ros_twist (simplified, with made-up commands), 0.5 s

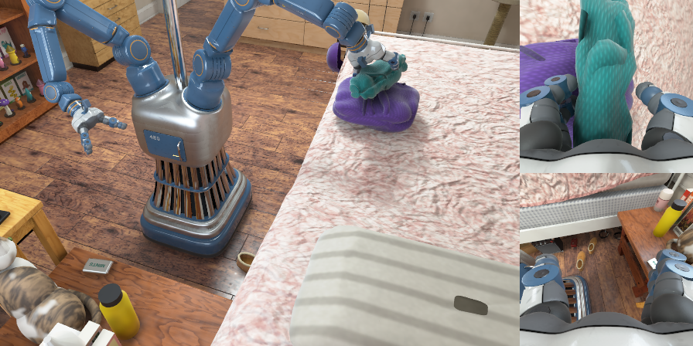R 412 -53 336, 21 85 -48, 96 -27 -5, 115, tips 0 -72 116, 15 70 117, -15 70 117. L 79 765 559, -40 56 -73, 24 83 51, 71, tips 0 48 115, 15 -44 118, -16 -48 118. Camera 1193 790 1084, -70 -26 -67, -34 94 0

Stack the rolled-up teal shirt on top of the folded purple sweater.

right_twist: {linear: {x: 0.000, y: 0.000, z: 0.000}, angular: {x: 0.00, y: 0.00, z: 0.00}}
right_gripper: {position: 0.115}
right_thumb: {thumb_x: 0.000, thumb_y: 0.000, thumb_z: 0.000}
right_index: {index_x: 0.000, index_y: 0.000, index_z: 0.000}
right_middle: {middle_x: 0.000, middle_y: 0.000, middle_z: 0.000}
left_twist: {linear: {x: 0.008, y: -0.016, z: 0.026}, angular: {x: 0.00, y: 0.00, z: 0.00}}
left_gripper: {position: 0.115}
left_thumb: {thumb_x: 0.000, thumb_y: 0.027, thumb_z: 0.002}
left_index: {index_x: 0.000, index_y: -0.033, index_z: 0.002}
left_middle: {middle_x: 0.000, middle_y: -0.034, middle_z: 0.000}
